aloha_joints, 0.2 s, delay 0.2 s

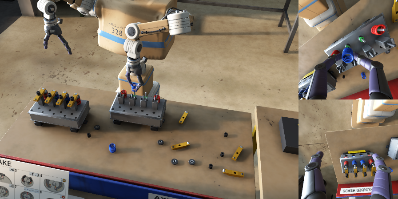R joints 143 43 -116 118 -84 37 69, 324 -307 299, 0 0 -100, 0 100 0, 126, tips 0 -74 146, 0 74 147. L joints 120 14 -109 114 -68 20 77, 334 130 187, 0 0 -100, 38 93 0, 25, tips 0 20 146, 0 -22 146. Torso joints 505. Base. Camera 1366 585 1142, -69 -25 -68, -35 94 1
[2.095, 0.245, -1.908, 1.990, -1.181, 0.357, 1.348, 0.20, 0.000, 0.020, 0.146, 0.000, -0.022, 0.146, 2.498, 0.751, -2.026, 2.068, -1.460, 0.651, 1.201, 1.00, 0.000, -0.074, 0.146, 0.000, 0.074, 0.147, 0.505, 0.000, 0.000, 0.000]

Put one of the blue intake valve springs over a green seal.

[2.014, 0.230, -1.946, 1.985, -1.157, 0.265, 1.348, 0.08, 0.000, 0.005, 0.140, 0.000, 0.000, 0.138, 2.498, 0.752, -2.026, 2.068, -1.460, 0.651, 1.201, 1.00, 0.000, -0.074, 0.146, 0.000, 0.074, 0.147, 0.505, 0.000, 0.000, 0.001]
